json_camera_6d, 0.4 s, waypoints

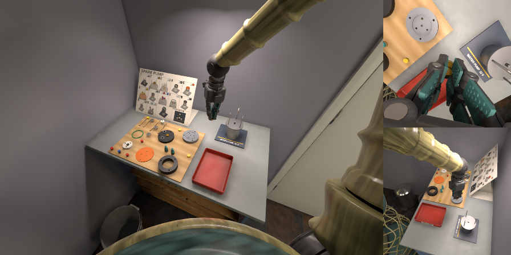R 97 -65 708, -2 73 68, 98 -12 15, 10. Base. Head -13 43. Camera 1521, 0 -73 -68
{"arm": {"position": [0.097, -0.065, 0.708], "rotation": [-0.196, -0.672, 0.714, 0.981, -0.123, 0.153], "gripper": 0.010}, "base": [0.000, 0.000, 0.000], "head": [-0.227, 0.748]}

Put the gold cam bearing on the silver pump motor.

{"arm": {"position": [0.237, -0.106, 0.727], "rotation": [-0.082, -0.680, 0.729, 0.997, -0.053, 0.063], "gripper": 0.007}, "base": [0.000, 0.000, 0.000], "head": [-0.226, 0.748]}
